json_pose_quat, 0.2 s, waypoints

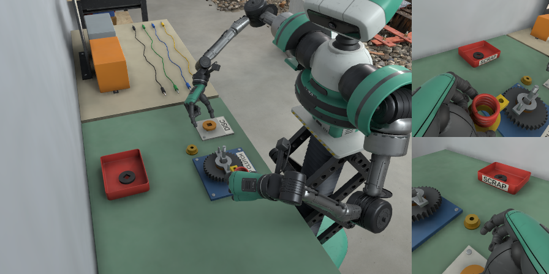R 379 -254 70, -21 54 -82, 94 35 -1, 48, tips 15 4 124, 15 89 125, 6 44 74, -10 40 66, -21 39 60. L 417 153 160, -28 -62 -74, -91 41 1, 30, tips 14 -16 124, 14 -76 125, 7 -45 63, -10 -43 56, -22 -41 51. Base. Camera 743 728 869, -27 -71 -65, -94 35 1
{"right": {"position": [0.379, -0.254, 0.070], "rotation": [0.250, -0.545, -0.782, -0.169], "gripper": 0.048, "thumb": [0.015, 0.004, 0.124], "index": [0.015, 0.089, 0.125], "middle": [0.006, 0.044, 0.074], "ring": [-0.010, 0.040, 0.066], "little": [-0.021, 0.039, 0.060]}, "left": {"position": [0.417, 0.153, 0.160], "rotation": [0.306, 0.509, -0.780, 0.196], "gripper": 0.030, "thumb": [0.014, -0.016, 0.124], "index": [0.014, -0.076, 0.125], "middle": [0.007, -0.045, 0.063], "ring": [-0.010, -0.043, 0.056], "little": [-0.022, -0.041, 0.051]}, "base": [0.000, 0.000, 0.000]}

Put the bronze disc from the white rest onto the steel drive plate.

{"right": {"position": [0.356, -0.263, 0.063], "rotation": [0.252, -0.544, -0.782, -0.168], "thumb": [0.015, 0.003, 0.124], "little": [-0.021, 0.039, 0.059]}, "left": {"rotation": [0.304, 0.510, -0.780, 0.200], "gripper": 0.015, "thumb": [0.017, -0.039, 0.119], "index": [0.018, -0.052, 0.119], "ring": [-0.011, -0.043, 0.056], "little": [-0.021, -0.041, 0.052]}, "base": [0.000, 0.000, -0.001]}
